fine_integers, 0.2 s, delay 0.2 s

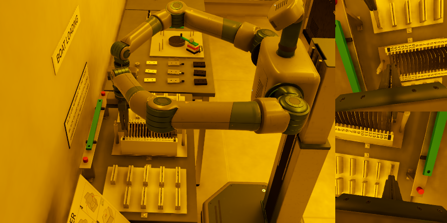R 695 -201 102, 0 0 -100, 100 0 0, 0. L 669 -1 103, 0 0 -100, -100 0 0, 4. Base. Camera 476 1219 1191, 1 -77 -63, -100 -2 2
69467,-20055,10236,-22198,-22184,38,0,66936,-133,10303,22179,-22235,-13,400,0,0,0

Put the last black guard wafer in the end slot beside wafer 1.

68295,-19390,17970,-22189,-22183,51,0,66987,-191,13709,22178,-22247,9,700,5,-6,-4
